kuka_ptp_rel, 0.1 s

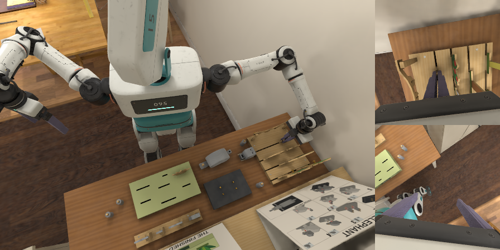R joints 70 138 -37 131 -51 107 -144, 130 -440 320, 0 0 -100, -48 -88 0, 128. L joints 78 106 -100 90 -87 71 -94, 236 641 30, -5 -1 -100, 98 22 -5, 4. Torso joints 383. Base. Camera 543 21 1008, -44 9 -90, 16 99 3

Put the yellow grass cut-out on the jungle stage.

L: PTP_REL {A1 0.22, A2 0.48, A3 1.24, A4 0.41, A5 -0.13, A6 1.47, A7 0.03}
L: GRIP(0.0)
